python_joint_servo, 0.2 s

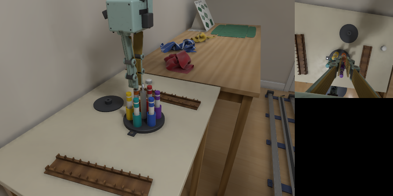R joints 5 42 103 -1 36 -5, 800 -69 137, -1 0 -100, 0 -100 0, 16. Torso joints 147. Camera 497 432 407, 40 -77 -50, -89 -45 -2
arm.servo_j([0.087, 0.725, 1.796, -0.009, 0.626, -0.081])
arm.gripper.move(0.016)
torso.move(0.147)

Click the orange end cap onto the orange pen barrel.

arm.servo_j([0.087, 0.731, 1.799, -0.010, 0.615, -0.081])
arm.gripper.move(0.007)
